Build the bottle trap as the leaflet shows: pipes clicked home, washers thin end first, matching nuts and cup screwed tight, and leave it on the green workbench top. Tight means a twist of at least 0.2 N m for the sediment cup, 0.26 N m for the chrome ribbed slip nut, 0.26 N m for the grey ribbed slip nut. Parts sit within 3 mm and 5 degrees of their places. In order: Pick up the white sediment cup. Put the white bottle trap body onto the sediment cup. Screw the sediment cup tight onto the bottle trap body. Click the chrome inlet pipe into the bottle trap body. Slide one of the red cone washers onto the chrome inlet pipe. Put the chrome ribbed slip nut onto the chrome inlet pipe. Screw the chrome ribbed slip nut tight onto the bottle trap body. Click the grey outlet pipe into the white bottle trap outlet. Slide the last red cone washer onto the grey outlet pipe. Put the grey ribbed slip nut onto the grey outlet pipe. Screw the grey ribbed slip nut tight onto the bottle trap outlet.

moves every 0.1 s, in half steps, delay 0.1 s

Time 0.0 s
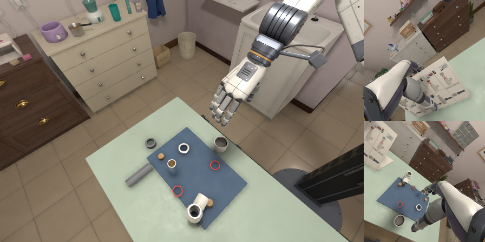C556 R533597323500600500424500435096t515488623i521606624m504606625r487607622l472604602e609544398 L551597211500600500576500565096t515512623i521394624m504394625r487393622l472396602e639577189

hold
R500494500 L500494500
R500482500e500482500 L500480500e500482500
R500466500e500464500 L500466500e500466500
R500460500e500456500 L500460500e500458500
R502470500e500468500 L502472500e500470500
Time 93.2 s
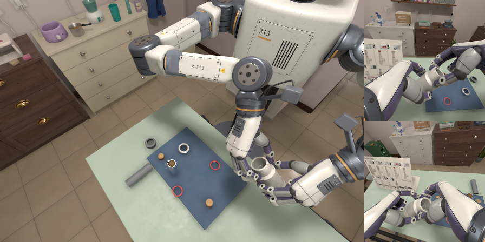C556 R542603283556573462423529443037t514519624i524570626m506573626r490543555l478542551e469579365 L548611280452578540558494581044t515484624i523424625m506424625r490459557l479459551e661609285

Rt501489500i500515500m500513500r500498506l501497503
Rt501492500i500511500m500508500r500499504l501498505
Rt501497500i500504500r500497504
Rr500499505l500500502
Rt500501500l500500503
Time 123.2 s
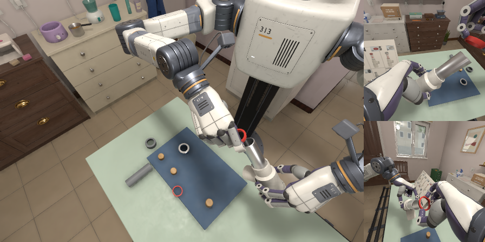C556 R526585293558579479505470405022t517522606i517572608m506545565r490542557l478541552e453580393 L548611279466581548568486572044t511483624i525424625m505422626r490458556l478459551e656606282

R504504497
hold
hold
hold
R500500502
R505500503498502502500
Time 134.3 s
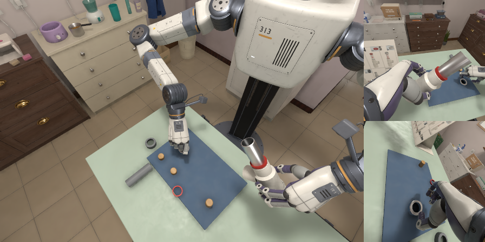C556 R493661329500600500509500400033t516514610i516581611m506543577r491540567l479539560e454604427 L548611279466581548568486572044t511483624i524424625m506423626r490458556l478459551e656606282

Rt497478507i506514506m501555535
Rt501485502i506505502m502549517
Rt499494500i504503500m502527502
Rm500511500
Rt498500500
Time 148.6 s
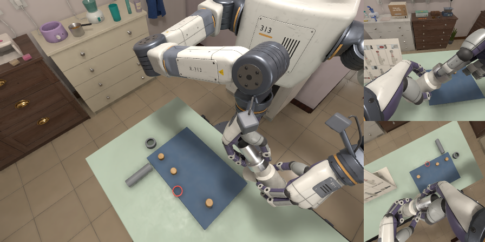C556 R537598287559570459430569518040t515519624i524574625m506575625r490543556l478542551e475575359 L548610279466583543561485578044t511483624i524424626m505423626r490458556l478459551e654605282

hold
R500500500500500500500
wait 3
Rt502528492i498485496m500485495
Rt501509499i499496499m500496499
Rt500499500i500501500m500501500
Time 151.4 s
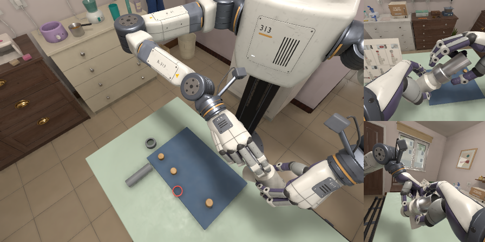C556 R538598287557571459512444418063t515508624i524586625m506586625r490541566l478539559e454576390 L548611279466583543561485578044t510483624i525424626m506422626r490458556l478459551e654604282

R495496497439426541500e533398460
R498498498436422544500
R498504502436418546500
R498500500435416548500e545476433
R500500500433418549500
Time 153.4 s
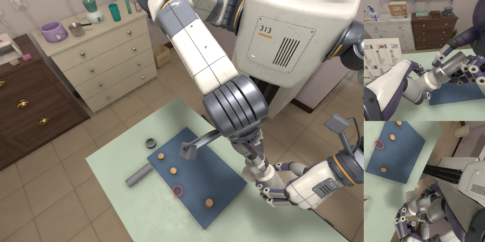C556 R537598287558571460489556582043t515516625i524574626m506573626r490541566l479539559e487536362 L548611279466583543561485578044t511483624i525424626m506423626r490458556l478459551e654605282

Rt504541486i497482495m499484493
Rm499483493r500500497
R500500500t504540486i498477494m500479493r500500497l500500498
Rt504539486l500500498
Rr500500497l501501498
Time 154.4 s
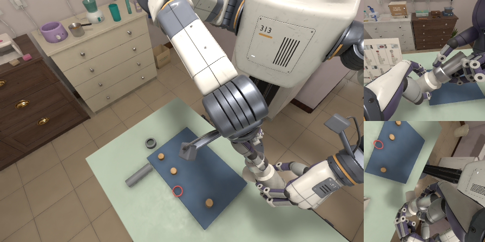C556 R537598287558570459490556583040t515519625i525575626m507574626r490541558l479540553e487536362 L548611279466583543561485578044t512483624i525424626m506423626r490458556l478459551e654605282

R500500500548558467500r500501498l500501499
R500502500560574457500
R500500500565582452500e463544508
R500500500567582451500t505540486m499479492r500502499l500501499
R500500502567582451500
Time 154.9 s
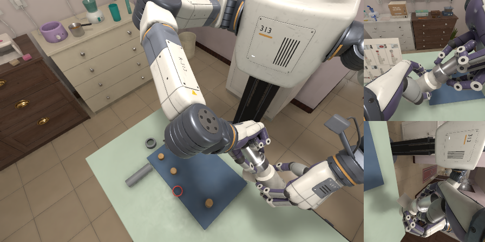C556 R537598287558571459558499581040t514519625i525574626m507574626r490542556l478541551e479547362 L548611279466583543561485578044t511483624i525425625m506423626r490458556l478459551e654605282

R500500502567582451500
R500500500567582451500
R500500500567582451500e445518561
R500500502567582451500
R502498502567584451500t506540486i496478494
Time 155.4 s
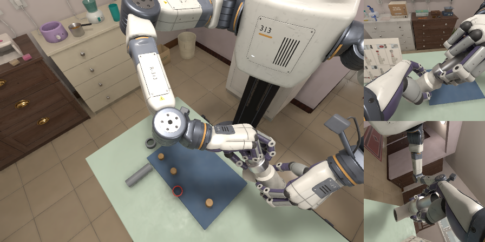C556 R537598287558571460579440507040t514519625i525574626m507574626r490543556l478542550e466554374 L548611279466583544561484578044t511483624i525425625m506423626r490458556l478459551e654605282

R502498502567584451500
R502498502565582452500
R502500502562578454500
R502502502560574457500
R502502502561574459500e477618525
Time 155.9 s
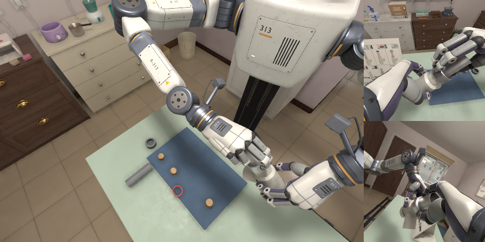C556 R537598287558571460534434433041t515518625i524574626m507574625r490543556l478542550e457560386 L548610279466583543561485578044t511483624i525425625m506423626r490458556l478459551e655605282

R500500502562576456500e496614501
R498498500564582454500
R500498500566584453500e524532450
R502498500566582455500
R504498497566582455500e541470422
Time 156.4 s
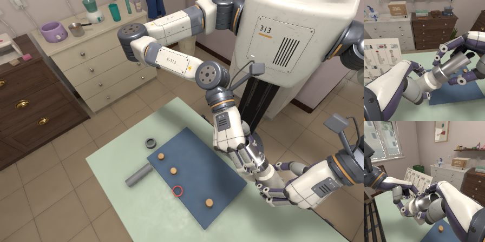C556 R537599287559570460452491413041t516519625i524574626m507574625r490543556l478542550e458580382 L548611279466583543561485578044t511483624i525425625m506423626r490458556l478459551e654605282

R504498497568584455500
R502498500568584455500e549452424 Le498502500
R502498500568584453500e550452434
R502498500568582453500
R502496500563574458500
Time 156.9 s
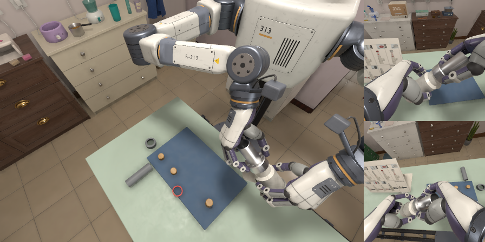C556 R537599287559570459419556480041t516518625i524574626m507574625r490543556l478542550e469571365 L548611279466583543561484578044t512483624i525424625m506423626r490458556l478459551e654605282

R502496498550558467500
R502498498532536479500
R502498500514516491500
R500498500
hold
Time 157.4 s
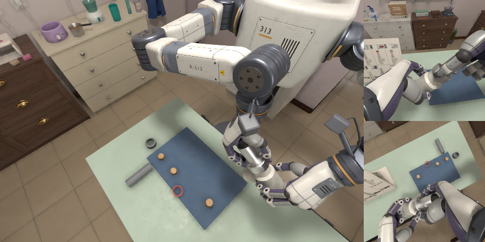C556 R537599287558571460430569518041t516519625i524574626m507574625r490543556l478542550e475571360 L548611279466583543561484578044t512483624i525425625m506423626r490458556l478459551e654605282

hold
Rt503529492i498484497m499486496
Rt501509499i500495499m500496499
Rt500499500i500501500m500501500
Rt500497500i500503500m501503500
Rt500495500i500505500m500505500
Rt500488499i499513499m500513499r500499502l500499501
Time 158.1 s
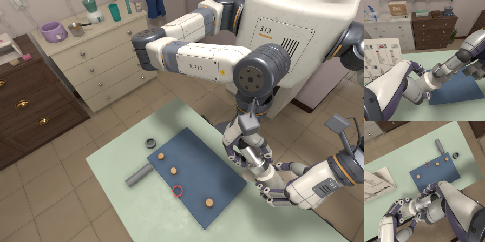C556 R537599287558571460429568518046t516515625i524577626m507576626r490543556l478542550e475571360 L548611279466583543561485578044t512483624i525424625m506423626r490458556l478459551e654605282

Rt500491499i500510499r500498506l501498505
Rt500496500i500504500m500505500r500498504l501497505
R500500500496496503500r500498507l501498506
R500500500484482512500
R500500500470462523500r500499505l500500503
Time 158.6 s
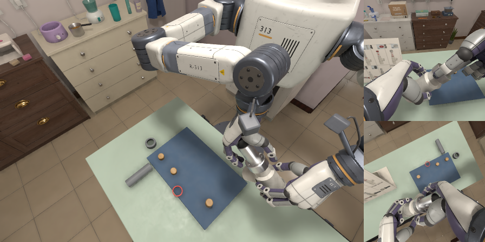C556 R537599287558571460428568515064t516507625i524586626m507586625r490540562l479539557e474571360 L548611279466583543561485578044t512483624i525424625m506423626r490458556l478459551e654605282

R500502500452440535500t499501500e467498536
R500502498440424543500l500500502
R500500500435418548500
R500498500433418549500
R500500500432416547500e450530572
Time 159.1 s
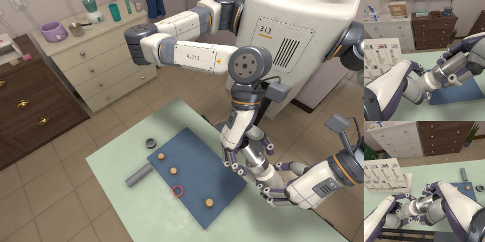C556 R537599287558571460420538453062t515508625i524585626m507586625r490540566l479539560e467572368 L548611279466583543561485578044t512483624i525424625m506423626r490458556l478459551e654605282

R500500500432416547500 Lt505460486
R500500502432414547500
R500500502430414547500e469516566
R500500500432416545500
R500500500435418542500
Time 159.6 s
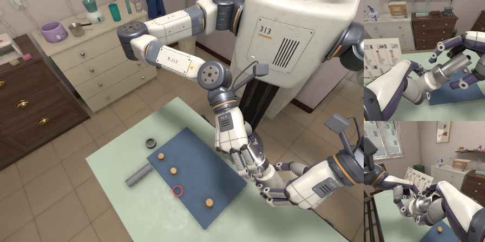C556 R538599287557572461475470408062t515508625i524585626m507586625r490540566l479539560e456578385 L548611279466583543561485578044t510483624i525425625m506423626r490458556l478459551e654605282

R500500500437424540500
R497496496439428539500
R498496498439426541500e538404457
R498498500436418546500
R498502502436416546500
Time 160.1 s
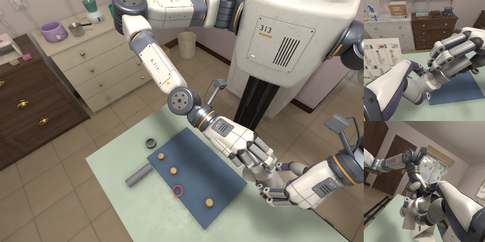C556 R538598286557571459548431446062t515508625i524585626m507586625r490540566l479539560e459556384 L548611279466583543561485578044t510483624i525425625m506423626r490458556l478459551e654605282

R498502500434414547500
R500502500434416547500
R502500500434416547500
R502500500435416548500e560480436
R504498499435416548500
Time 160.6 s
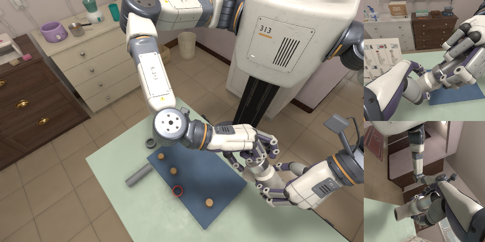C556 R537599287557571459581460544062t515508625i524585626m507586625r490540566l479539560e473551366 L548611279466583543561485578044t510483624i525425625m506423626r490458556l478459551e654605282

R504498499434416547500
R504498499432416547500
R502498500432416547500e553450479
R502498500433416549500 Lt507460487i498519496
R502498500442426543500
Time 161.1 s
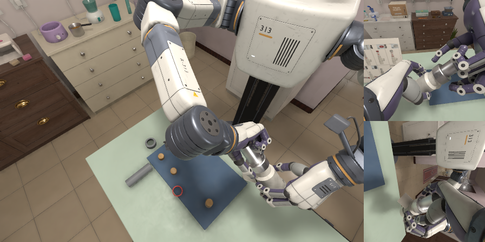C556 R537599287558571459537521590062t515508625i524585626m507586625r490540566l479539560e484544360 L548611279466583543561485578044t510483624i525425625m506423626r490458556l478459551e654605282

R502498500454442534500t500501500i500498500m500497500
R502498500472464520500t500511500i500489500m500488500
R500500500488484509500i500489500m500488500
Rt500510500i500488500m500488500
Rt500506500i500492500m499500500
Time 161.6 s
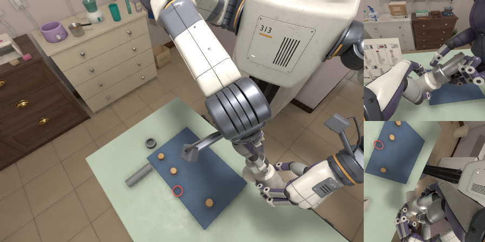C556 R537599287558571460488556582046t515516625i524577626m507577626r490540566l479539560e488536361 L548611279466583543561485578044t511483624i525424626m506423626r490458556l478459551e654605282

Rt501510498i499495499m499495498r500500499l500500499
Rt502526494i498490497m499489496r500500497l501500497
Rt504538487i497482495m500481493
Rt504538487i498481495m500481493r500500497
Rt504539486i498478494m500478492r500500497l501500497
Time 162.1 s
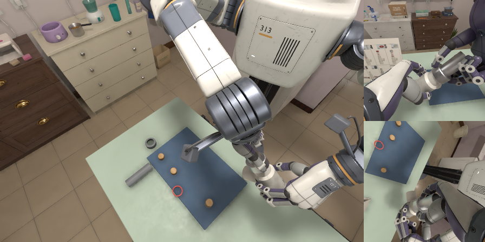C556 R537599287558571460488556582041t515519624i524574625m506575625r490540563l479539557e488536361 L548611279466583543561485578044t511483624i525424626m506423626r490458556l478459551e654605282

hold
Rr500500497
Rr500500497l500500498
hold
R500500500504506497500
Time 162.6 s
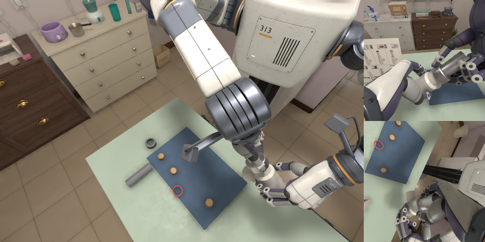C556 R537599287558571460488555582041t515519624i524574625m507575625r491540559l479539553e488536361 L548611279466583543561485578044t511483624i525424626m506423626r490458556l478459551e654605282

R500500500516522488500r499501498l500501498
R500500500532540477500
R500500500550562465500
R500500498562576456500
R500500498568584453500r500502499l500501499e463546508
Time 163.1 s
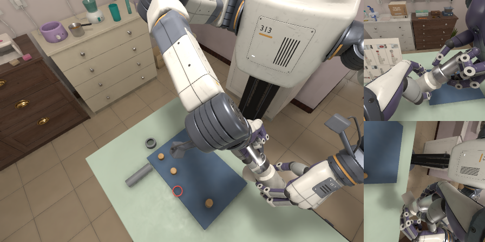C556 R538599287557572460526531592041t514519624i525574625m507575625r490540557l479540552e486541359 L548611279466583543561485578044t511483624i525424626m507423626r490458556l478459551e654605282

R500500500565584452500
R500500502565584452500 Lt507460486
R500500502565584452500e440528547
R500500500566582453500
R500500500566584453500
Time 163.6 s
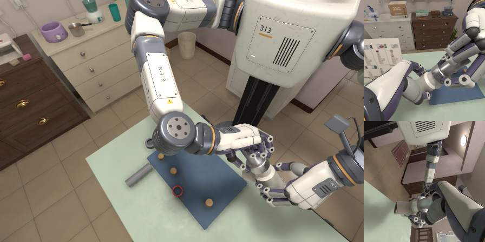C556 R538599287557572460580463547041t514519624i525574625m507575625r490542556l478541551e474551365 L548611279466583544561484578044t512483624i525424626m506423626r490458556l478459551e654605282

R500500500565584452500
R500500500565584452500e452512565
R500500500565584452500
R500500500566584453500
R500500500562578456500
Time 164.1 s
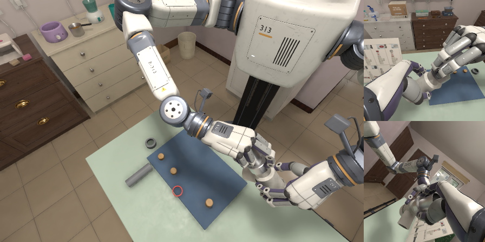C556 R538599286557572460552431450041t514518624i525573625m507574625r490542556l478541551e460556383 L548611279466583544561484578044t512483624i525424626m506423626r490458556l478459551e654605282

R502502500559574459500
R500504500557572461500e476630521
R496504501561578459500e494612501
R495500497562582456500
R502500498564584454500t507540486m498479493r500501499l500501500
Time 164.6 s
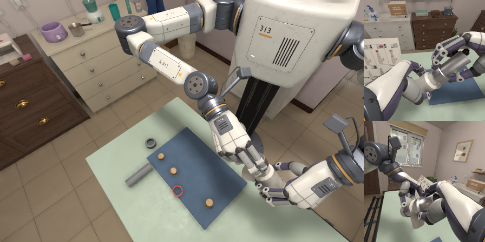C556 R537599287558572461489460409040t514518624i525573625m507574625r490542556l478541551e455576388 L548611279466583544561484578044t512483624i525424626m506423626r490458556l478459551e654605282

R504500497566586453500e536488429
R502500498568586455500
R502498498568584455500
R502500498566582455500e552460426 Le500498500
R502500498568584453500e555454431
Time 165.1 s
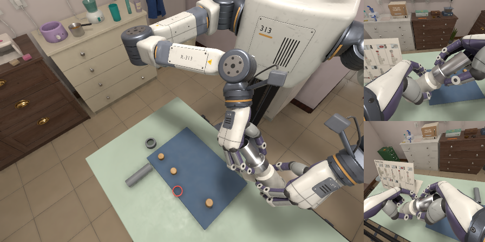C556 R537599287558571460425527440040t516518624i524573625m505574625r490543556l478542551e463576373 L548611279466583543561485578044t512483624i525424626m507423626r490458556l478459551e654605282

R502498498568584455500
R502498498561574459500
R502500498548558467500
R502500498529536482500
R500500500513516493500t503540486
